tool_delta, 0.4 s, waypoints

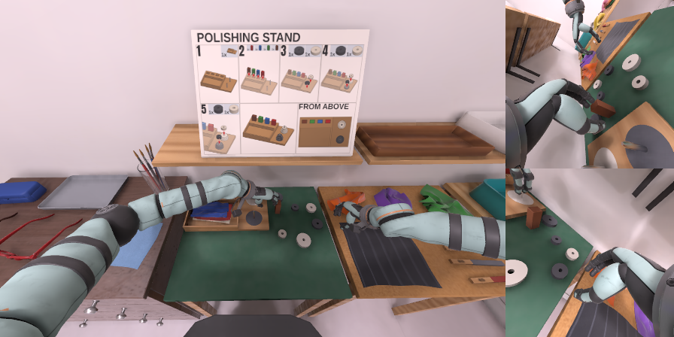R 306 543 300, -14 99 0, -1 0 100, 37, tips 12 14 105, 18 64 105, 3 64 105. L 57 548 371, 19 97 18, -97 21 -13, 37, tips 13 -14 105, 18 -64 105, 3 -64 105. Base. Head 0 37. Camera 641, 0 70 72, 100 0 0

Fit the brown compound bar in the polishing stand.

R500500500500500500501t500500500i499501500m500499500 L487454525504503525499t500500500i500499500m500500500 B500500500
